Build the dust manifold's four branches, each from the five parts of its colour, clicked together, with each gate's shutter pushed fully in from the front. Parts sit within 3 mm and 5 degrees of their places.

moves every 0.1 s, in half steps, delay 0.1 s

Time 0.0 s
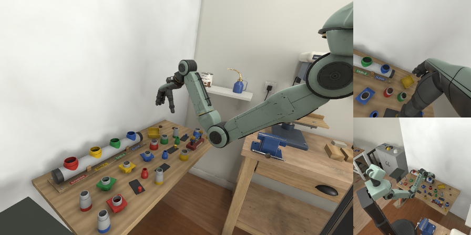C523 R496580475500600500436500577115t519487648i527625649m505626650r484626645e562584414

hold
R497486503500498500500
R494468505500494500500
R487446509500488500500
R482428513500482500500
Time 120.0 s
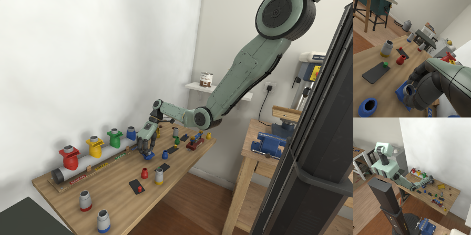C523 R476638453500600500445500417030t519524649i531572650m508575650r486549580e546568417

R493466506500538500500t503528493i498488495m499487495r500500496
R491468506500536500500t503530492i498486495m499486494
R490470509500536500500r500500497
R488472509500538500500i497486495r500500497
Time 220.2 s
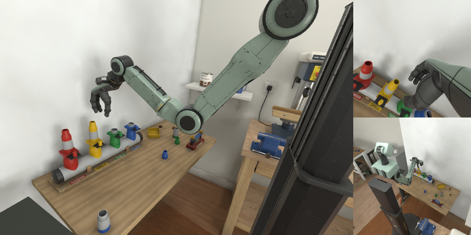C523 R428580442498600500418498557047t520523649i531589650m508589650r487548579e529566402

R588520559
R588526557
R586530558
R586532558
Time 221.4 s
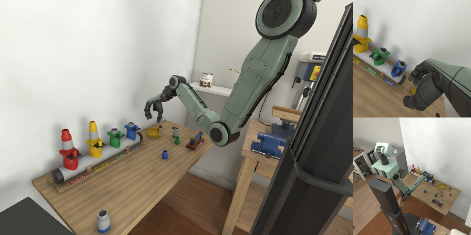C523 R485603480499600500418499557047t520523649i531589650m508589650r487548579e562576402

R576552552
R575554550
R575556550
R573560549
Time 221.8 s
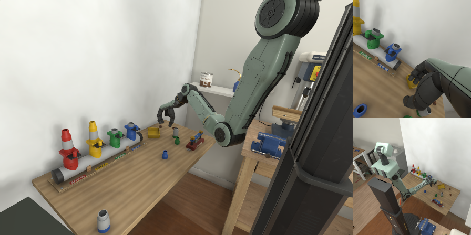C523 R502614491499600499418500558047t520523649i531589650m508589650r487548579e566576403

R570564546501500498500
R560562540
R546558533
R528546519
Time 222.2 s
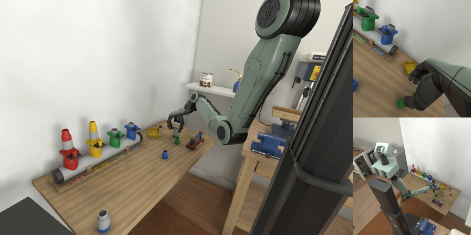C523 R517628501500600499418500557047t520523649i531589650m508589650r487548579e568576406

R515534510
R507520502
hold
hold
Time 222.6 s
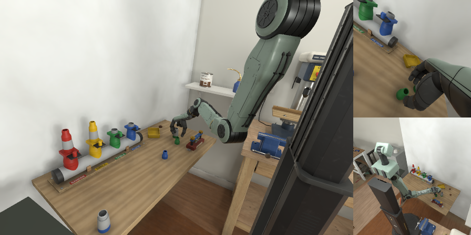C523 R520635503500600500418500558047t520523649i531589650m508589650r487548579e569576407

hold
R498524501t500502500i500499500m500499500
R499550502t500509499i500496499m500496499r500500499
R501552502t500503500i500498500m500499500r500500501
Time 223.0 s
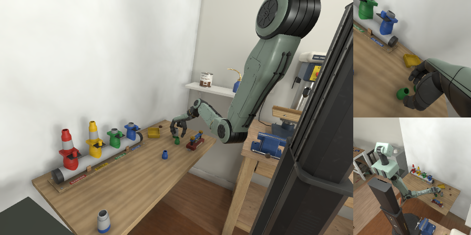C523 R520639503500600500418500558045t520524649i531589650m508588650r487548579e569575407

R500540500t500499500r500500501
R501528498i500501501
R501520498i500501500
hold
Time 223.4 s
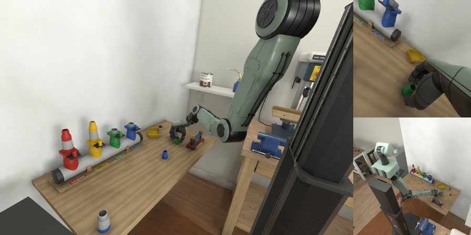C523 R520647503500600500418500558043t519525649i531587650m508587650r487548580e569575408

hold
hold
R500500500
Rt500501500i500499500m500499500
R500504500t500505500i500495500m500495500
